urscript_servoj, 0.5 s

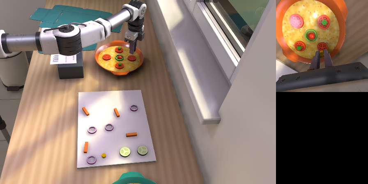R joints -3 93 -92 52 -86 90 -101, 833 325 77, 0 0 -100, 41 91 0, 14. Torso joints 598. Base. Camera 802 -685 815, 6 70 -71, 100 1 10
servoj([-0.0440, 1.6254, -1.6066, 0.9144, -1.5049, 1.5780, -1.7563])
rq_move(222)
set_torso([0.598])
set_base([0.000, 0.000, 0.0000])

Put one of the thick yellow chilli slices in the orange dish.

servoj([-0.0511, 1.6150, -1.6114, 0.9092, -1.5096, 1.5666, -1.7555])
rq_move(225)
